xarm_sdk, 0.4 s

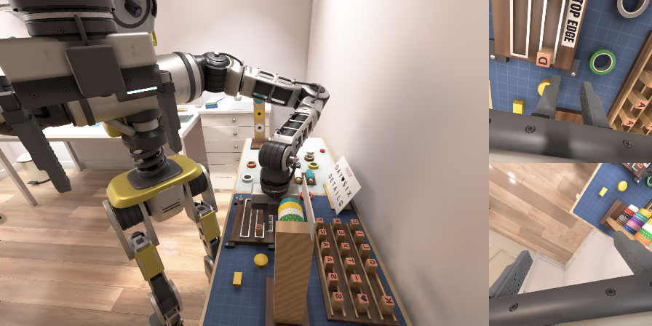R 387 -115 410, 0 0 -100, 0 100 0, 110. L 355 165 83, 0 0 -100, 71 70 0, 28. Base. Camera 650 -143 526, -69 52 -51, 63 78 -5
right.set_servo_cartesian([386.9, -115.2, 410.2, 180.0, 0.0, 180.0])
right.set_gripper_position(850)
left.set_servo_cartesian([355.5, 164.9, 82.9, 180.0, 0.1, 134.6])
left.set_gripper_position(215)
base.move(0.0, 0.0, 0.0)

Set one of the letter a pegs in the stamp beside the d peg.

right.set_servo_cartesian([386.9, -115.3, 410.2, 180.0, -0.1, 180.0])
left.set_servo_cartesian([446.6, 195.0, 83.7, 180.0, 0.1, 134.6])
left.set_gripper_position(238)
base.move(-0.1, -0.1, 0.0)
